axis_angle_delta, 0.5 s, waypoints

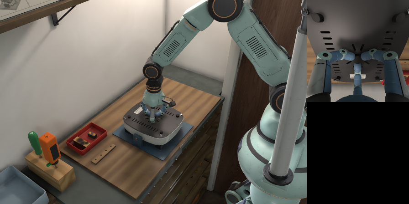R 440 142 91, 1 0 -100, 50 86 1, 18, tips 0 -17 131, 15 8 131, -15 8 132. Base. Camera -89 901 892, 45 -65 -61, -82 -57 0

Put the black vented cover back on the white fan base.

position: 0.0 0.0 -0.2; gripper: 2.9; thumb: 0.0 -0.7 0.0; index: 0.6 0.4 0.0; middle: -0.5 0.4 0.0
